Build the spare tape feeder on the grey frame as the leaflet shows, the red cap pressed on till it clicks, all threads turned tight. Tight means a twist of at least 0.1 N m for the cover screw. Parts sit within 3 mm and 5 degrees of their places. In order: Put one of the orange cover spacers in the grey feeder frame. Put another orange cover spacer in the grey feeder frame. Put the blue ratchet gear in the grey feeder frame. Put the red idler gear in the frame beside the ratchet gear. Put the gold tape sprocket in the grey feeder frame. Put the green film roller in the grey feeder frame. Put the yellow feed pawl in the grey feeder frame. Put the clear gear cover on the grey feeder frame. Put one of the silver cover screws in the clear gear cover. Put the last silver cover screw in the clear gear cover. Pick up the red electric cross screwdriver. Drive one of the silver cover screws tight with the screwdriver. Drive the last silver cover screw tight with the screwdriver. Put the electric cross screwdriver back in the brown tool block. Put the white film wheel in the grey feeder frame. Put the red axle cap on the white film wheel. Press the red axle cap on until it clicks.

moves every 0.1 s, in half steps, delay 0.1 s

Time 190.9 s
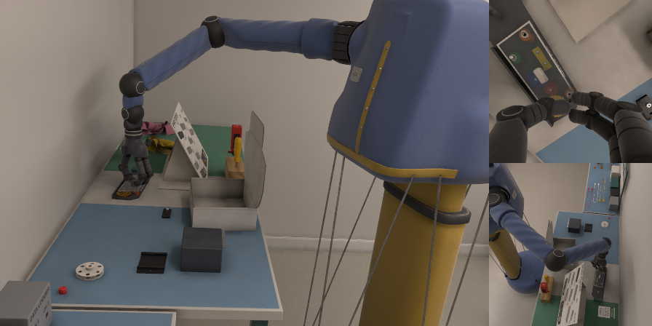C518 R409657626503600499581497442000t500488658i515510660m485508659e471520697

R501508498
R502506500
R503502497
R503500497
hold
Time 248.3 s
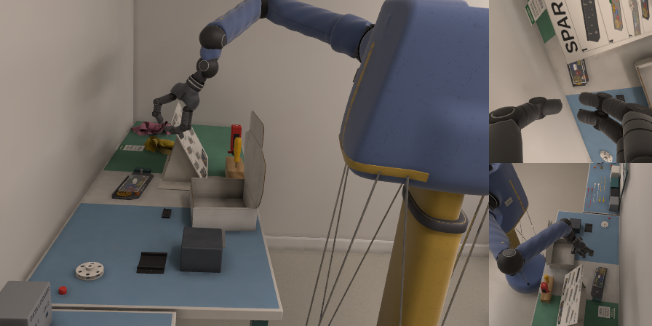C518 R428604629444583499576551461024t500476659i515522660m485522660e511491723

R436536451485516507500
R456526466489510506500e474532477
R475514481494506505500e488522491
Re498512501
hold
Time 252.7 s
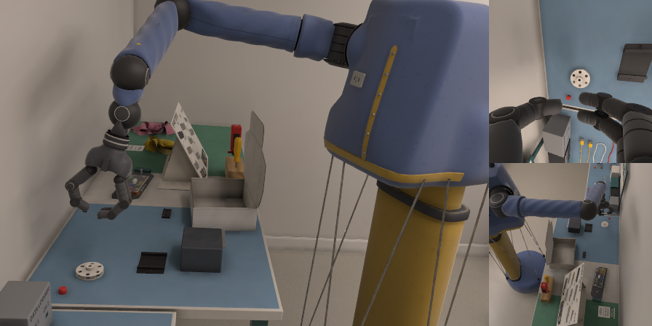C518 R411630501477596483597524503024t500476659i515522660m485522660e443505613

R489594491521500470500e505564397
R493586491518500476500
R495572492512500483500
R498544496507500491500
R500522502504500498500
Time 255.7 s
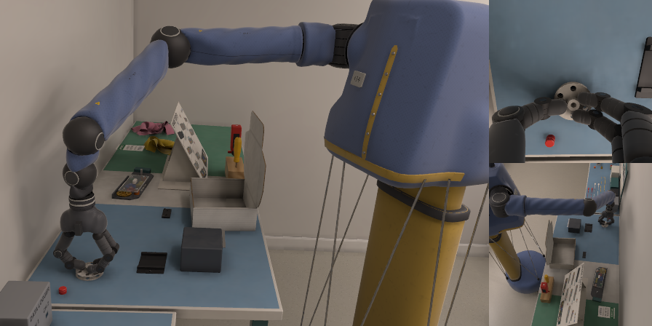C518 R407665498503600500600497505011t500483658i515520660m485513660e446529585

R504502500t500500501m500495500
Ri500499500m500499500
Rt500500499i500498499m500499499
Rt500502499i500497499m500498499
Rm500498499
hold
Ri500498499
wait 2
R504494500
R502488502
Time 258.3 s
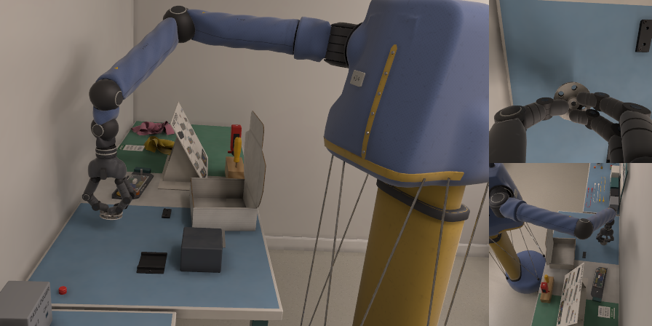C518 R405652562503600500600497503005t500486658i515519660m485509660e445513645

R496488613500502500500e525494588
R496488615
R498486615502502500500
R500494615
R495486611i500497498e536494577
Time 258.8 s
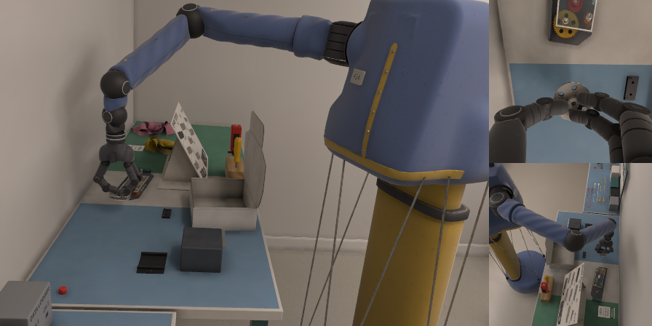C518 R404650595503600500600497502005t500486658i515519660m485509660e455510674

R496488613e541508582
R498488613500502500500e545524584
R498490617
R498494617
R498492615
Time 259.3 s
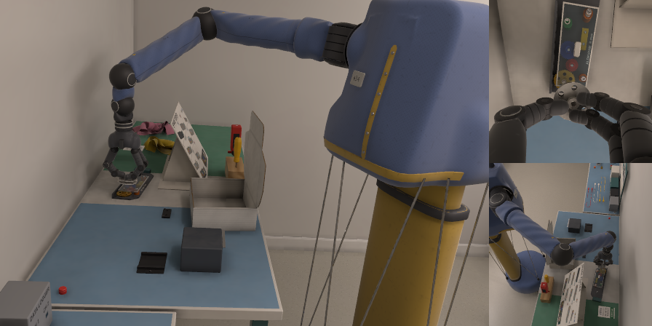C518 R402649625503600499600497501005t500486658i515518660m485509659e467513697

R498492613502502500500e540502554
R498496613e537504546
R495498609e535502543
R499506603e532512537
R498510583e525518530
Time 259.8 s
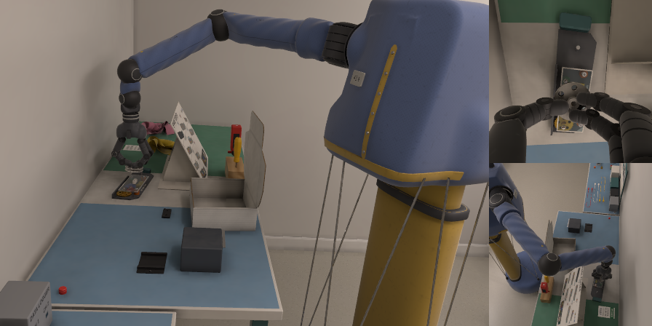C518 R401648655504600500600496500005t500486658i515518660m485509659e479513711

R501518552
R500518524
R503518508e496520496
R504512502
R504504500
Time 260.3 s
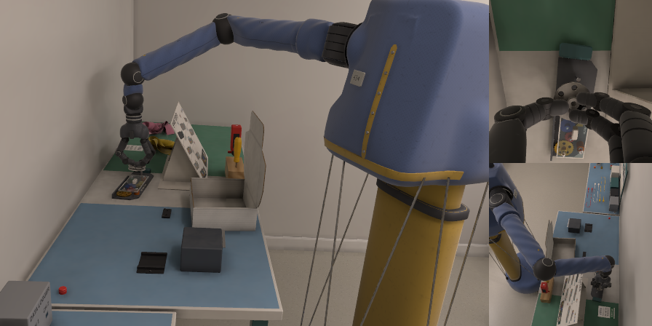C518 R401653665504600500600496500005t500486658i515518660m485509659e481517713

hold
hold
hold
Rm500500501
R502494496
hold
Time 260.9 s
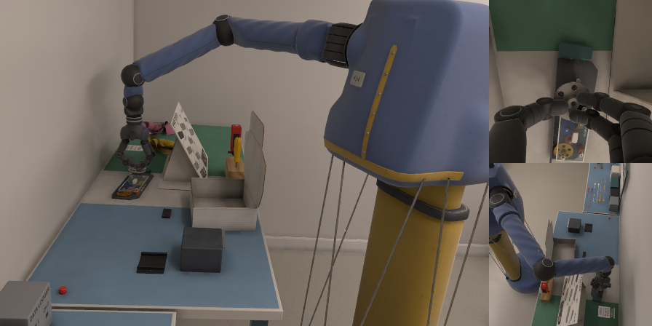C518 R401654665503600500600497500005t500486658i515518660m485509660e481517713

hold
hold
R504496500
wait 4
R507498505
R510500515
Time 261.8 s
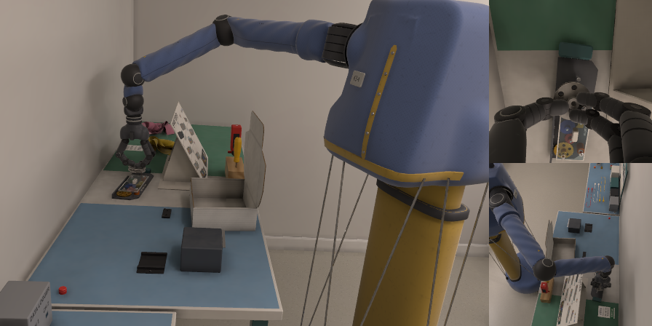C518 R401654665503600500600497500005t500486658i515518660m485509660e481517713

R513500529
R514500537
R511500533
R508500523
hold
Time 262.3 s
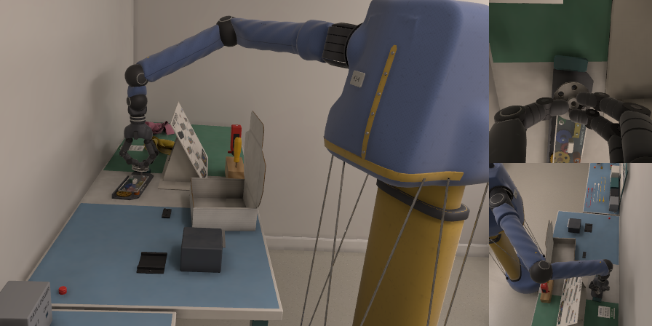C518 R403655672503600500600497500005t500486658i515518660m485509660e485518717

R504496502
hold
hold
R504496498500502500500
R502498500
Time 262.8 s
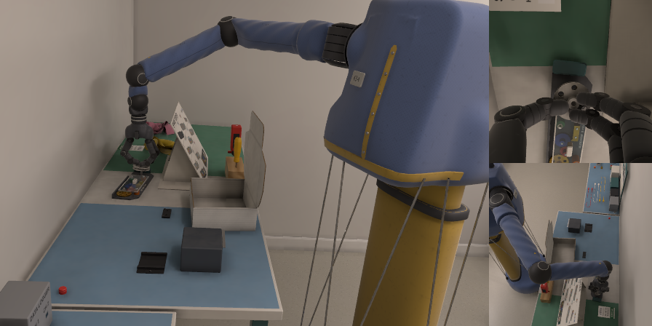C518 R403655674503600500600497500005t500486658i515518660m485509660e486518718

R502500500
R502502498
R504500498
R504496500
R502494500m500499499
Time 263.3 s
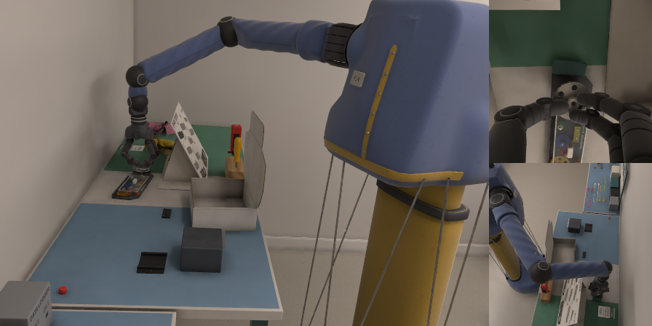C518 R403656674504600500600496499005t500486658i515519660m485509660e485519718

hold
hold
R504496498
hold
Ri500497499
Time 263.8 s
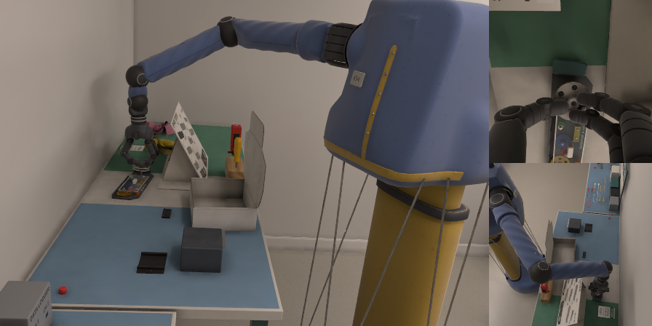C518 R403656674504600500600496499005t500486658i515519660m485508660e485519718

hold
R502498498
hold
R504498498
R504498498
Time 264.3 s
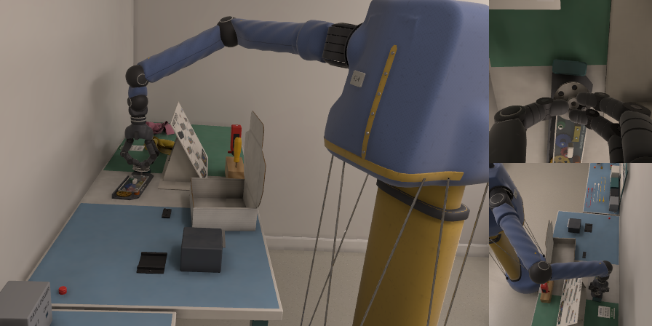C518 R403656673504600500600496499005t500486658i515519660m485508660e485519718

R504498498
R504498500t500503499
Ri500496499
R504500502
R502500502
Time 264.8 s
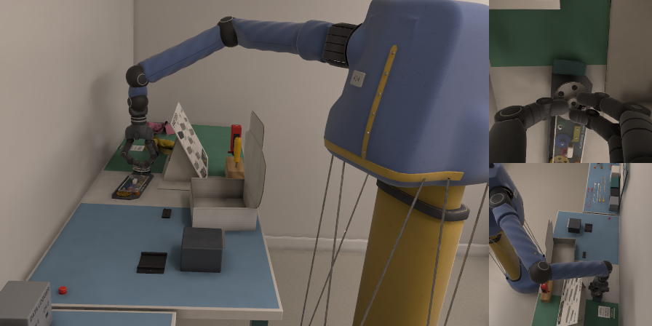C518 R403656673503600500600497499005t500486658i515519660m485509660e485519718

Ri500496498
hold
R502500498
hold
R502500498
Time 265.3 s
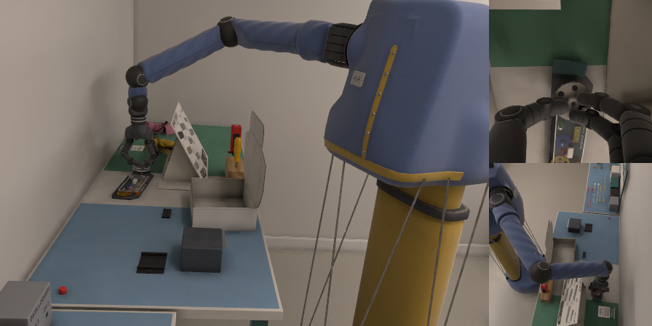C518 R403656673504600500600496499005t500486658i515519660m485508659e485519718

R504500498
hold
R504500500
hold
hold
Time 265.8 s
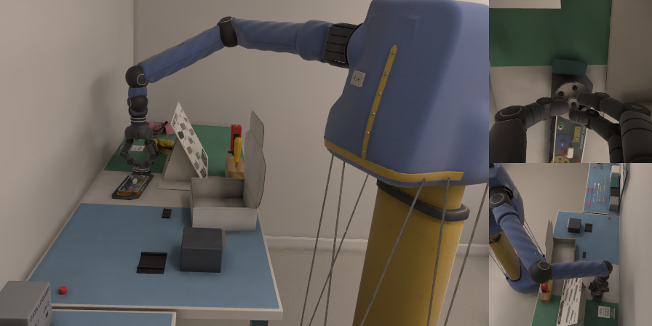C518 R403656673504600500600496499005t500486658i515519660m485508659e485519717

R504496500
R502494498
R502492498m500500501
Rt500502499i500497499
hold
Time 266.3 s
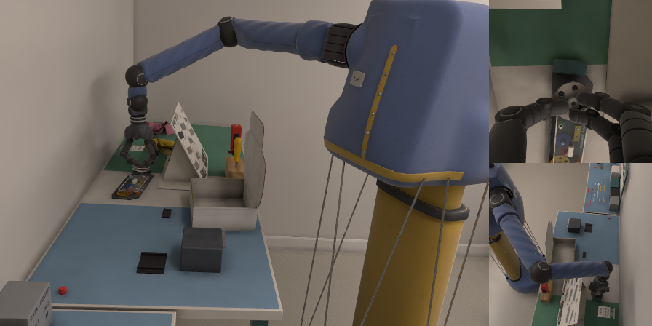C518 R403656673504600500600496499005t500486658i515519660m485509660e485519718

hold
hold
hold
R504496502
hold
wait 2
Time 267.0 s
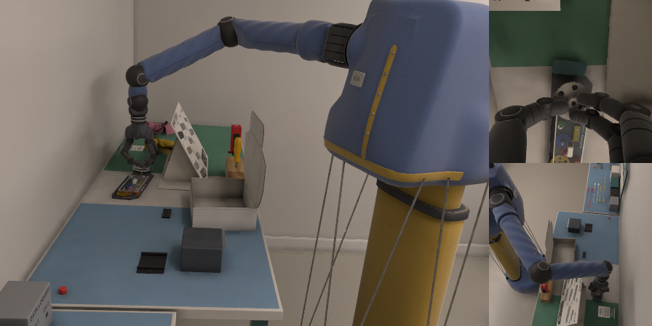C518 R403656674504600500600496499005t500486658i515519660m485509660e485519718

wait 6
R502498500
hold
R504500498
R504496500
hold
R502496500
hold
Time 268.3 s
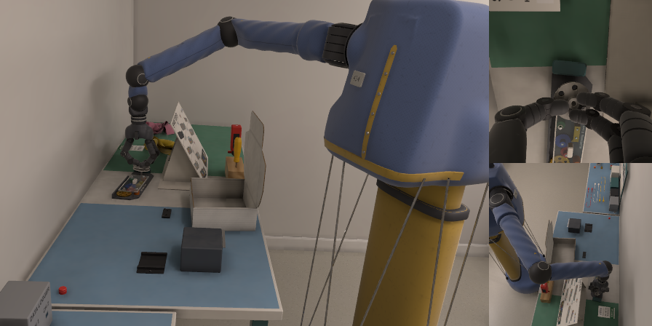C518 R403656674504600500600496499005t500486658i515519660m485509660e485519718

hold
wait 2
R504498498
hold
R504500498
hold
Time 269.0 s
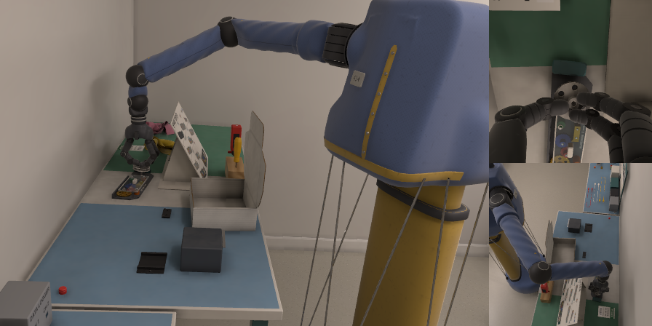C518 R403656674504600500600496499005t500486658i515519660m485509660e485519718

Ri500496498
Rt500503498m500499499
hold
R504498502i500495498
hold
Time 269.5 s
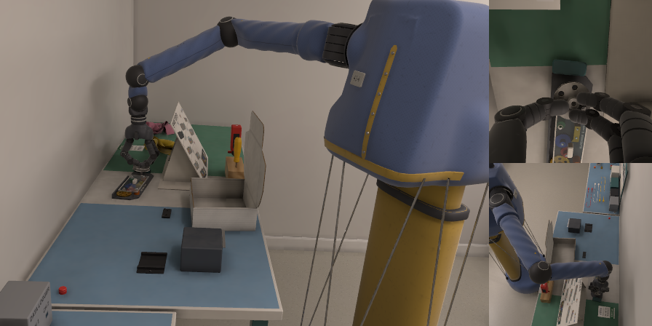C518 R403656673504600500600496499005t500486658i515519660m485508660e485519718

R502500502m500499500
R500500500
hold
R502500496
hold
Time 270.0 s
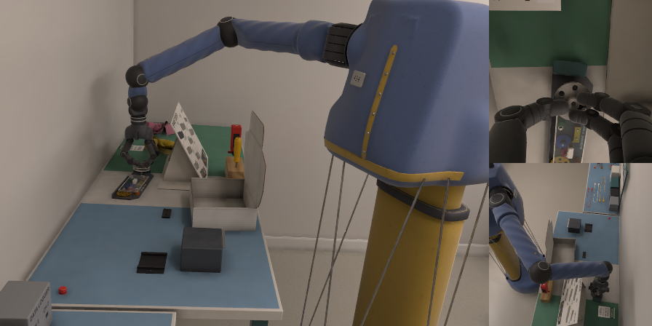C518 R403656674504600500600496499004t500486657i515519660m485508660e485519718

hold
hold
R504500500
hold
hold
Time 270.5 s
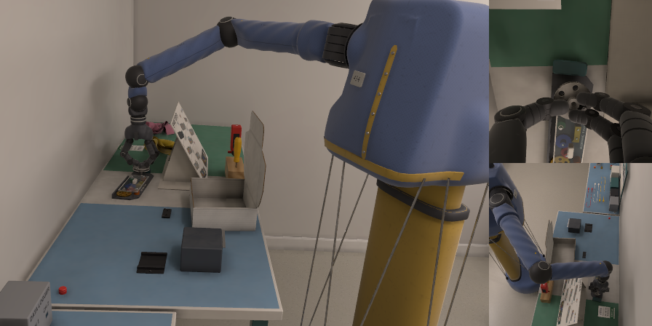C518 R403656674504600500600496499004t500486657i515519660m485508660e485519717

R504496500
R502494502
R502494500t500503499i500496498
Rt500502499m500500501
R504494498
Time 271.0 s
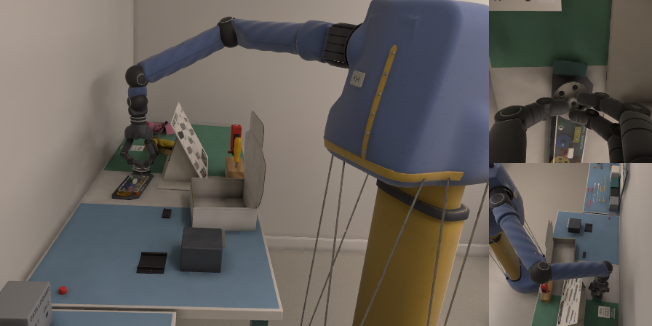C518 R403656674504600500600496499004t500486658i515519660m485508660e485519718

hold
R502494500
hold
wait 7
R504498498
hold
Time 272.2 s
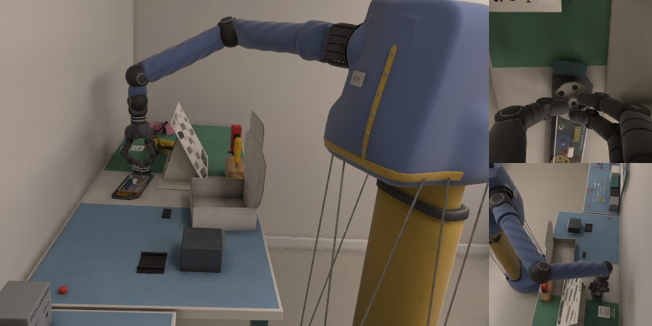C518 R403656674504600500600496499005t500486658i515519660m485508661e485519718

R504500496
hold
R502496500m500499499
Rt500503499
R504496500
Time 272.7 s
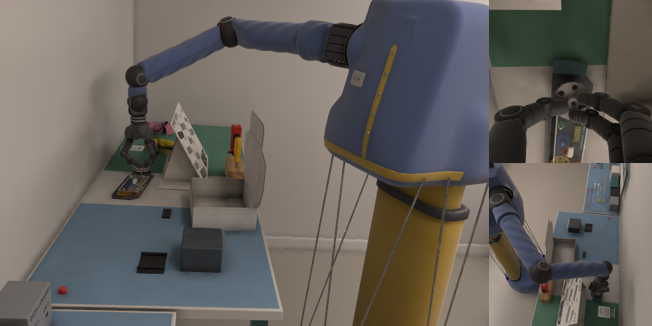C518 R403656674504600500600496499004t500486658i515519660m485508660e485519718

hold
hold
hold
Rt500502499
R504498498
hold
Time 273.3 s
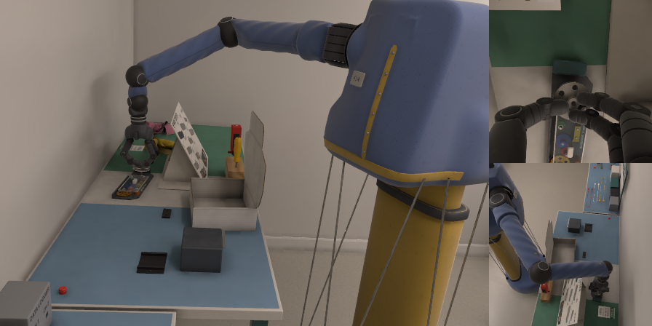C518 R403656674504600500600496499004t500486658i515519660m485508660e485519718

R504498496
hold
R504500498
R504500500t500503499
R504498502t500504498
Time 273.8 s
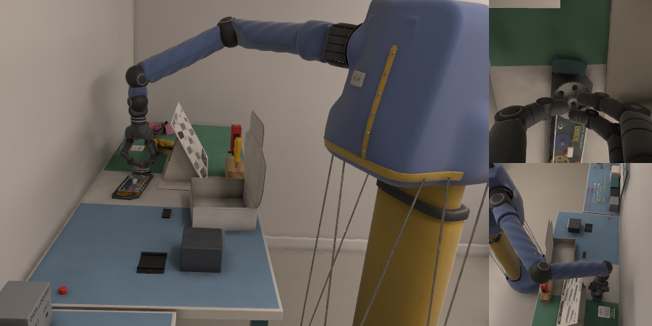C518 R403656673504600500600496499004t500486658i515518660m485508660e485519718

hold
R502500502
hold
R500500500i500495498
hold
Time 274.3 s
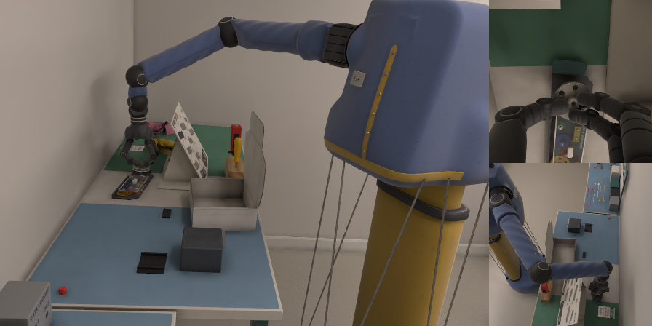C518 R403656673504600500600496499004t500486658i515519660m485508660e485519718

R502500498
hold
R504500498
hold
R504500500
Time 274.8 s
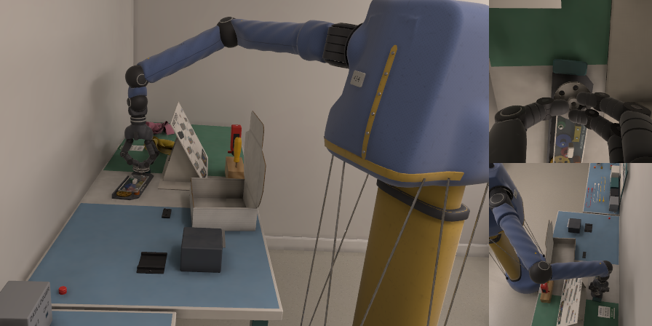C518 R403656673504600500600496499004t500486658i515519660m485508660e485519717

hold
hold
R504498500
R502494500
R502494500
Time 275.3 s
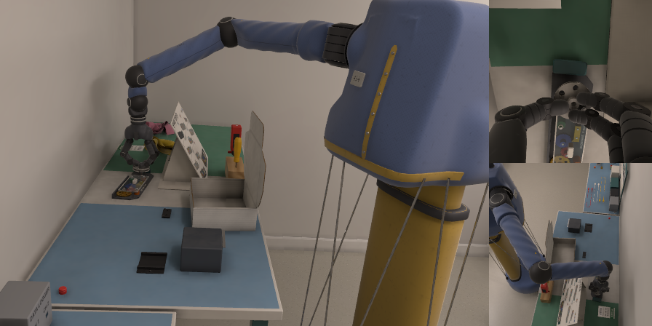C518 R403656673504600500600496499004t500486658i515519660m485508660e485519717

R504492500t500503498
R504494500t500502499i500496498m500501501
hold
hold
hold
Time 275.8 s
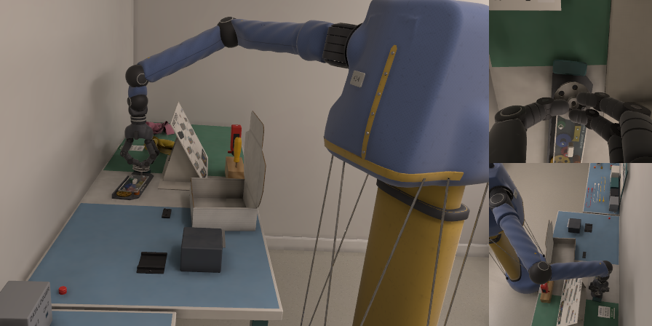C518 R403656673504600500600496499005t500486658i515519660m485509660e485519718

hold
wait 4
R502498502
hold
R504500502
hold
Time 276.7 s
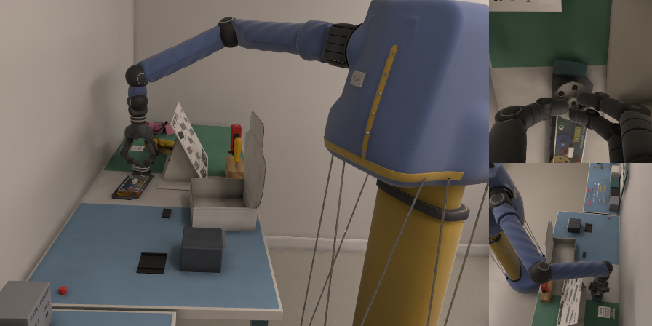C518 R403656674504600500600496499005t500486658i515519660m485509660e485519718

R502496500
R502496500m500499500
hold
hold
Rt500503498
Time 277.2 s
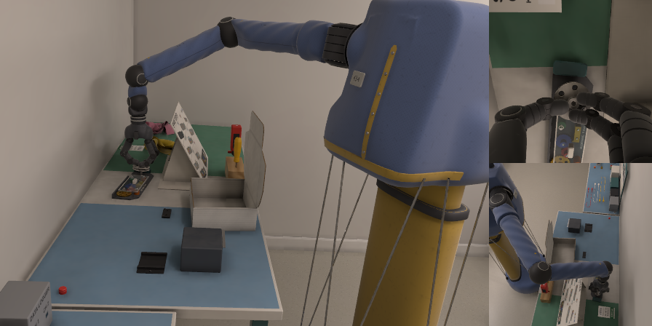C518 R403656674504600500600496499004t500486658i515519660m485508660e485519718

hold
hold
R504498500t500502499
hold
R504498498
